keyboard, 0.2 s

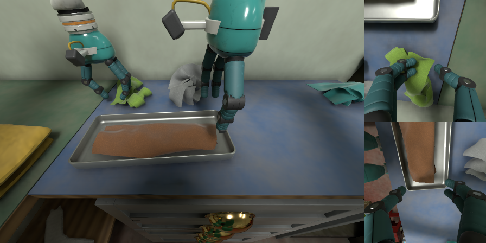R 60 137 192, 0 100 0, -4 0 100, 79, tips 0 -49 146, 12 48 147, -12 47 147. L -194 192 324, 6 100 1, -100 6 -3, 36, tips 0 27 146, 12 -26 147, -12 -26 147. Base. Head 0 43. Camera 1049, 0 68 73, 100 0 0

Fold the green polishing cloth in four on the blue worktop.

L> f8 w1
